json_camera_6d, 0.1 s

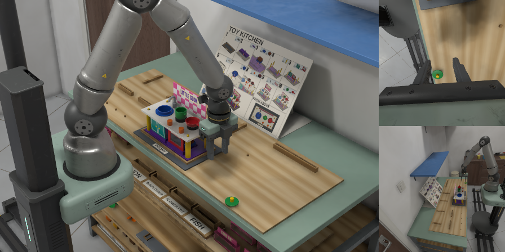R 85 79 1641, 0 84 55, 80 -33 49, 44. Base. Camera 1094, 0 -84 -55
{"arm": {"position": [0.085, 0.079, 1.641], "rotation": [-0.594, -0.440, 0.673, 0.804, -0.329, 0.495], "gripper": 0.044}, "base": [0.000, 0.000, 0.000]}

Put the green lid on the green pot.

{"arm": {"position": [0.106, 0.129, 1.618], "rotation": [-0.615, -0.426, 0.664, 0.789, -0.336, 0.515], "gripper": 0.044}, "base": [0.000, 0.000, 0.000]}
